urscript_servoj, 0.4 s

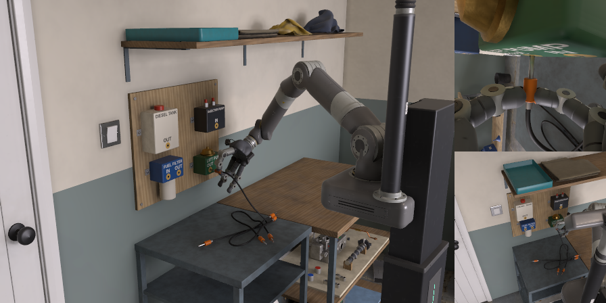R joints 21 56 0 81 39 83 9, 723 -3 1008, 23 81 -54, 9 -57 -82, 8, tips 0 -17 157, 30 94 176, 0 14 161, -30 95 176. Torso joints 847. Camera -529 1396 1600, 63 -73 -26, -76 -65 -1
servoj([0.3680, 0.9769, 0.0080, 1.4116, 0.6876, 1.4406, 0.1586])
rq_move(242)
set_thumb([0.000, -0.017, 0.157])
set_index([0.030, 0.094, 0.176])
set_middle([0.000, 0.014, 0.161])
set_ring([-0.030, 0.095, 0.176])
set_torso([0.847])

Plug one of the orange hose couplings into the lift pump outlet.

servoj([0.3644, 0.9836, 0.0074, 1.3960, 0.6877, 1.4427, 0.1670])
rq_move(255)
set_thumb([0.000, -0.009, 0.153])
set_index([0.030, 0.094, 0.177])
set_middle([0.000, 0.000, 0.153])
set_ring([-0.030, 0.094, 0.176])
